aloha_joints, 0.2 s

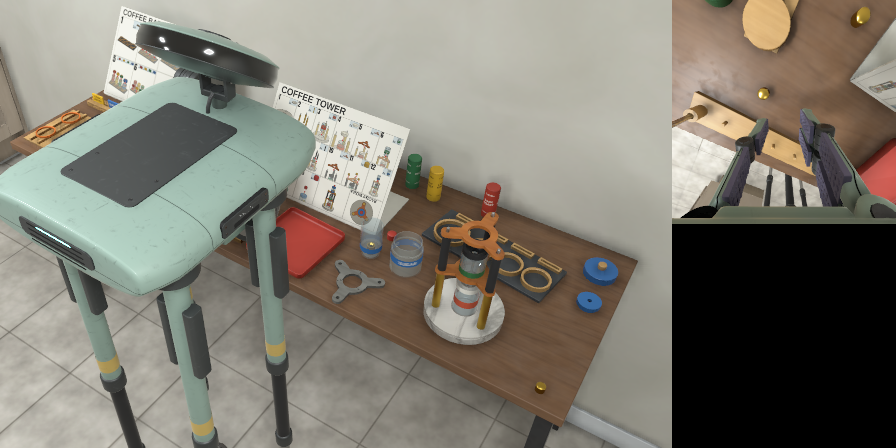R joints -116 95 81 113 -100 -96 151, 457 377 108, -1 -2 -100, 50 -87 1, 40. Torso joints 606. Base. Camera -649 -772 1253, 63 40 -66, 55 -84 2
[-2.019, 1.665, 1.422, 1.979, -1.737, -1.677, 2.641, 0.33, 0.606, 0.000, 0.000, 0.000]

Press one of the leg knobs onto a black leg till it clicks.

[-2.005, 1.618, 1.481, 1.901, -1.652, -1.646, 2.717, 0.33, 0.606, 0.000, 0.000, 0.000]
